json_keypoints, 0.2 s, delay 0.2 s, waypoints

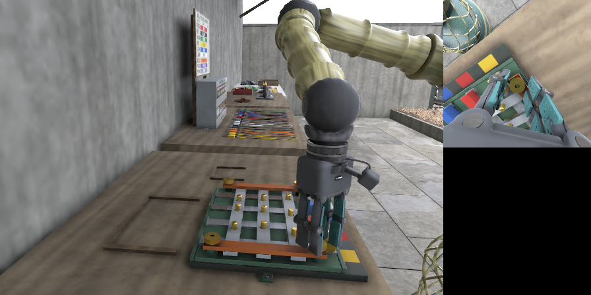R 669 176 73, -1 0 -100, 90 43 0, 38. Base. Camera 907 664 373, -13 -96 -26, -99 13 1
{"arm": {"points": [669.6, 176.1, 193.2, 642.8, 163.7, 73.3, 695.2, 188.8, 73.1]}, "base": [0.0, 0.0, 0.000]}

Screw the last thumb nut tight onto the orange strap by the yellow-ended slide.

{"arm": {"points": [669.4, 176.8, 192.6, 660.5, 148.7, 72.7, 677.2, 204.3, 72.5]}, "base": [-0.4, 0.0, 0.000]}
